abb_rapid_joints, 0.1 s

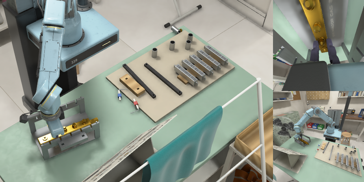R joints 33 44 -10 85 -7 60 -136, 513 -366 50, 0 0 -100, 96 -28 0, 20. Torso joints 517. Camera 1408 -803 1369, -48 45 -75, 66 75 3
MoveAbsJ [32.5,44.0,-10.4,85.4,-7.1,60.4,-135.5], vmax, fine, tool0;
g_MoveTo 20.0;
Set_torso [517.1];

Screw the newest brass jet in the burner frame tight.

MoveAbsJ [32.6,44.2,-10.3,85.0,-7.0,60.7,-135.5], vmax, fine, tool0;
g_MoveTo 0.7;
